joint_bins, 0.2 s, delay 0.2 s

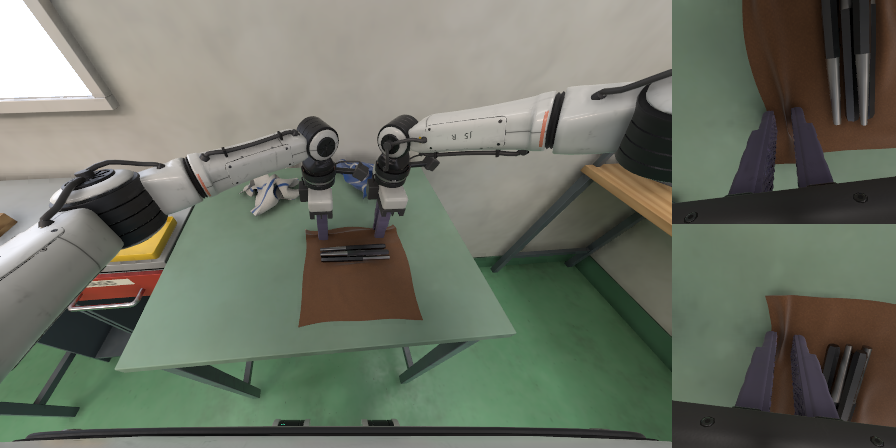R joints 103 18 -121 77 -70 67 138, 535 -114 864, 0 0 -100, -100 -6 0, 16. L joints 79 11 -82 70 78 -91 -28, 528 33 864, 1 0 -100, -100 -6 -1, 16. Torso joints 349. Base. Head 0 48. Camera 148 0 1317, 67 0 -74, 0 -100 0

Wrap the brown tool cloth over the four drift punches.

128 128 128 129 128 127 129 12 128 128 128 128 129 127 128 13 128 128 128 128 128 128
